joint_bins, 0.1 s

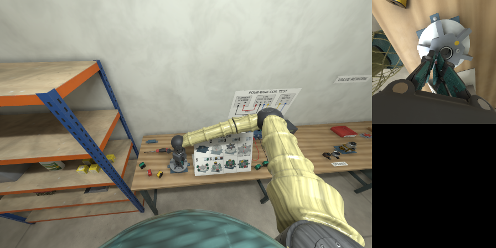R joints 82 36 68 113 73 69 32, 609 -72 86, 1 -1 -100, 75 -66 1, 7. Torso joints 847. Base. Camera 133 -18 883, 73 -15 -66, -21 -98 0

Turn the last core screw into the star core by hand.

125 128 132 128 126 132 165 0 128 128 128 128
